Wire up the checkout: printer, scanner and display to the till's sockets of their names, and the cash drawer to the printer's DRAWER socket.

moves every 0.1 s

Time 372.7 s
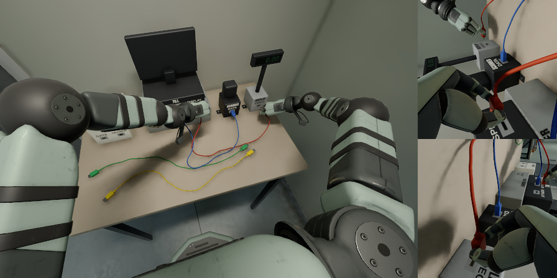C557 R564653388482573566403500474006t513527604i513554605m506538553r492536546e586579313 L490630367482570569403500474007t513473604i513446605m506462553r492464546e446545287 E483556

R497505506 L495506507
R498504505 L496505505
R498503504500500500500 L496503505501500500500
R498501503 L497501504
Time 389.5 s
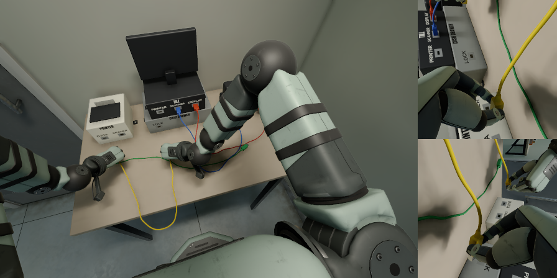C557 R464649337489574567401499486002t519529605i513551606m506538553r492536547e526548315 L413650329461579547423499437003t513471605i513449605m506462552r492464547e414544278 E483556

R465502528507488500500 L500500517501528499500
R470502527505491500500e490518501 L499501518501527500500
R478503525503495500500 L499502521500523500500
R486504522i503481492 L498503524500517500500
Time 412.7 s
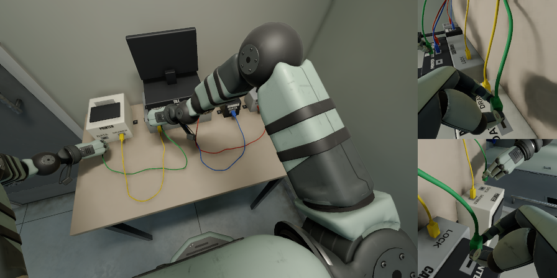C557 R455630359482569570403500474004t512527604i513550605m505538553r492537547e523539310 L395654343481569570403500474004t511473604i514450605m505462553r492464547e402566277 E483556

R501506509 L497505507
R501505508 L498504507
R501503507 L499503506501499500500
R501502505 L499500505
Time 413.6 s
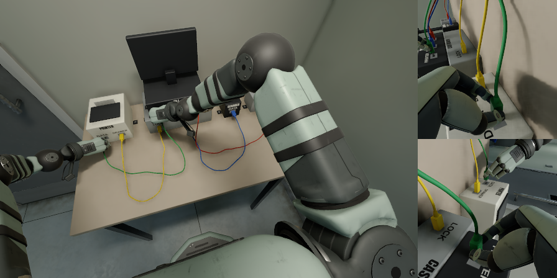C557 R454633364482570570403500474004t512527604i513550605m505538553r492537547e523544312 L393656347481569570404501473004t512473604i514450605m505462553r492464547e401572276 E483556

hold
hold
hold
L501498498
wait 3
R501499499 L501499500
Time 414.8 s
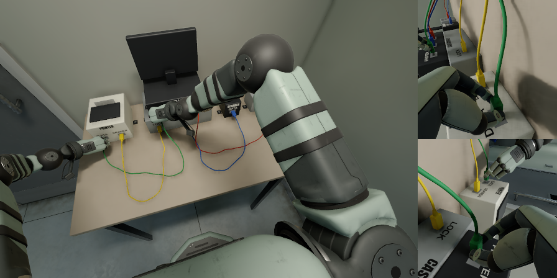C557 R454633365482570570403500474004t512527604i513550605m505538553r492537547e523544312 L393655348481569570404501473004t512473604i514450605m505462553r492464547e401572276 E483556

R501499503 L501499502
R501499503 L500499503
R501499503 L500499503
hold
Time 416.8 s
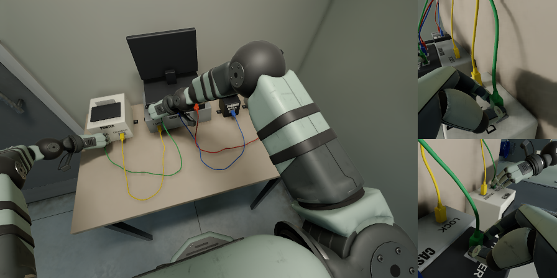C556 R453633370481570569408511464003t516528604i513550605m505538553r492537547e520547314 L392655354482570570402490484003t517471604i513450605m505463553r492464547e401577279 E483556

Lt500467481
R501501509501502501500 L499500508501499500500
R501500505500504503500 L500500504502497498500
R501500501500506505500 L501499500502495496500t499467482
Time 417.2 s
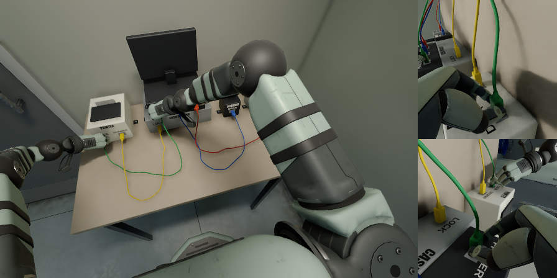C556 R453633369481570569406508466003t515528604i513550605m505538553r492537547e520547314 L392655353482569570402492482003t516471604i513450605m506463552r492464547e402577278 E483556

R501499498500506505500t501535480 L502499498502494496500
R502498496500504504500 L502498497502495496500
R502498497500502503500 L502498497
L502498498
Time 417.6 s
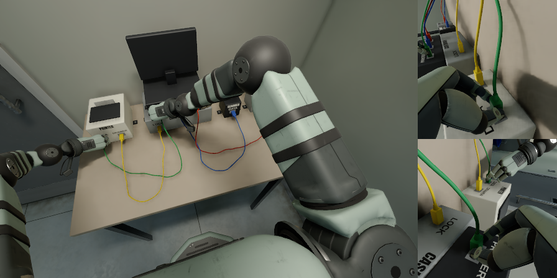C557 R454633367481569569404503471003t513528604i513550605m505538553r492537547e522545312 L393655350482569570403497477003t513472604i513450605m506463552r492464547e402574276 E483556

hold
R501498498500501500500
hold
Ri508464477
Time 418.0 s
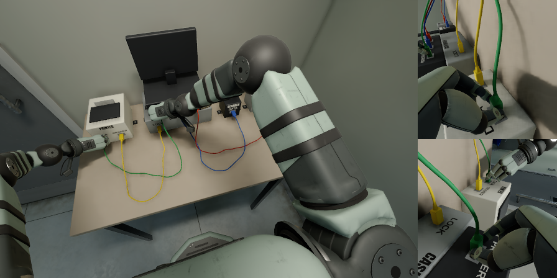C557 R454633367482569570404503472003t513528604i513550605m505538553r492537547e522545311 L393655350481569570403497477003t513472604i513450605m506463552r492464547e402574276 E483556

Rt502527488i505473486 Lt501475489i505527487
Rt500508498i501491498 Lt500492498i501508498
Rt500499500i500501500 Lt500501500i500499500
L502498498
Rt500500499i500501499 Lt500500499i500500499
Rt500500499 Lt500500499i500500499
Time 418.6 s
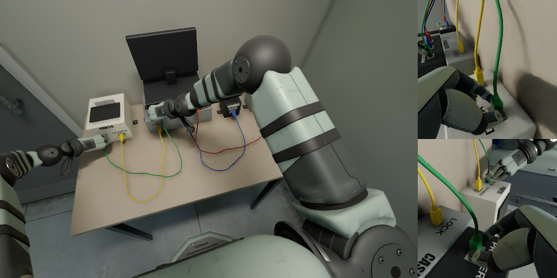C557 R453632367482569570404503472007t513525605i513552606m505538553r492537547e522544311 L393655350481569570403497477007t513474604i513447606m506463552r492464547e402574276 E483556

Rt500498499i499503499 Lt500503500i500498500
R502499498t500495500i499507500m500500502r500499503 Lt500507500i500493500m500500502r500501503
Rt500491500i499509500m500500504r500499504 Lt500510501i500490500m500501506r500501504
Rt500490500i500511500m500499503r500499504 Lt500511501i500489500m500500506r500500505
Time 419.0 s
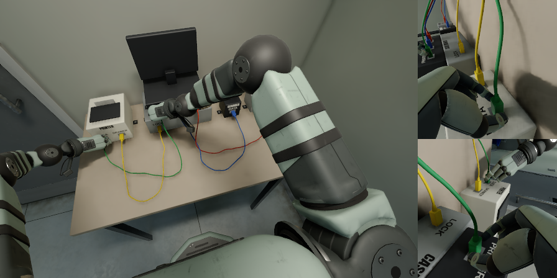C557 R453632366482569570404503471014t512520604i512558605m505538555r492536549e522544312 L393655350481569570403497477015t513480604i513441605m506463554r492465549e402574277 E483556

Rt500490500i500511500m500499506r500499504 Lt500511500i500489500m500500505r500501505
Rt500491500i500510500m500499506r500499504 Lt500509500i500492500m500500505r500501504
Ri500506500r500499504 Lr500501503
hold
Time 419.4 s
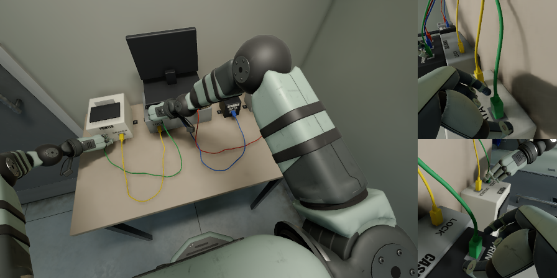C557 R453632366482569570404503471031t512510604i512570605m505536561r492534554e522544312 L393655350481569570403497477031t513491604i513431605m506463561r492466554e402574277 E483556

Li500499500r500500501
hold
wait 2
R502497498 L502497497
R503493493 L503492493
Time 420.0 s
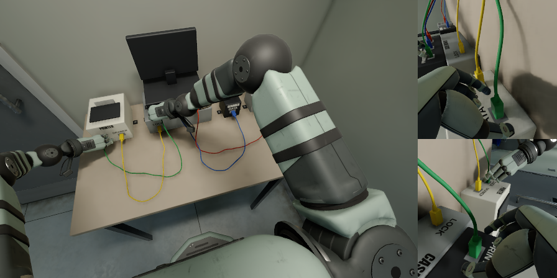C557 R454632366482570570404503472032t512508604i512570605m505536562r492534555e522544311 L393655349481569570403497477033t513492604i513430605m505463562r492466555e402573276 E483556

R505487487 L504486487
R509479478 L506479477
R514472470 L506472468
R519468464e516464482 L505467460
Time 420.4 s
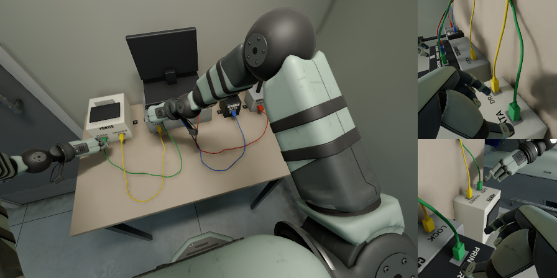C557 R458623356482569570404503472032t512508604i512570605m505536562r492534555e524534307 L394646339481569570403497477033t513492604i513430605m505463562r492466555e403561276 E483556

R522467461 L502466456e496459484
R522469463 L502469457e491462477
R520473468 L502474463e488467473
R515481476 L501481473e492477480
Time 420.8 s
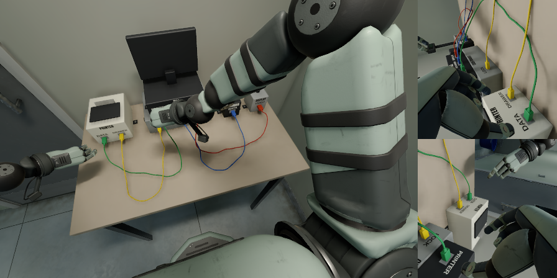C556 R465610342482569570404503472032t512508604i512570605m505536562r492534555e532519298 L394633323481568570403497477033t513492604i513430605m505463562r492466555e400544268 E483556

R510488485 L501487482
R505494493 L501494492
L502498498
R501500500500499500500
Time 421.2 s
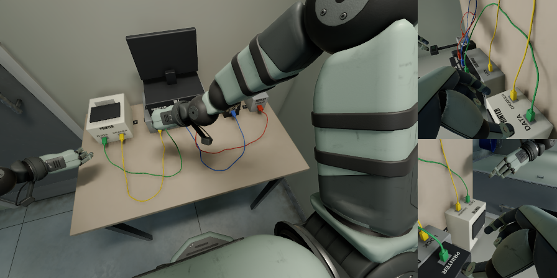C557 R467609339482569570404503472032t512508604i512570605m505536562r492534555e534515294 L394632320481569570403497477033t513492604i513430605m505463562r492466555e399540265 E483556

hold
R502499499500500500500
hold
L501499499
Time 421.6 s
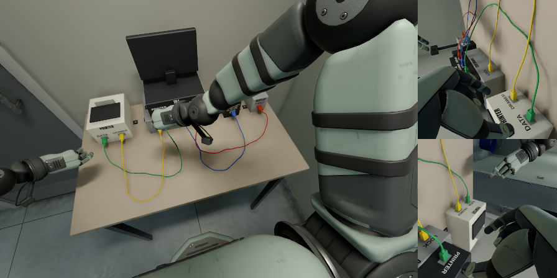C557 R467609340482569570404503471032t512508604i512570605m505536562r492534555e534516294 L394632320482569570403497477033t513492604i513430605m505463562r492466555e399540265 E483556

hold
hold
hold
hold
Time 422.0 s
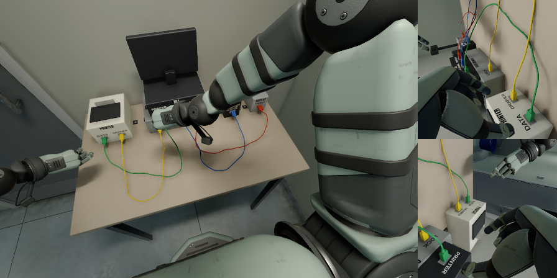C557 R467609340482570569404503471032t512508604i512570605m505536562r492534555e534516294 L394632320482569570403497477033t513492604i513430605m505463562r492466555e399540265 E483556

hold
hold
hold
hold
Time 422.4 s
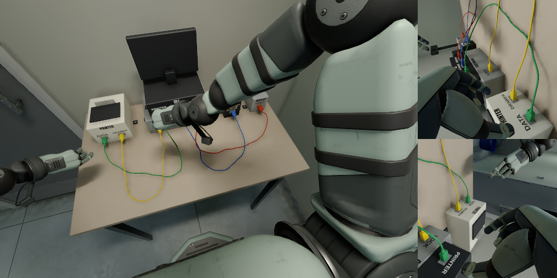C557 R467609340482570569404503471032t512508604i512570605m505536562r492534555e534516294 L394632320482569570403497477033t513492604i513430605m505463562r492466555e399540265 E483556

done
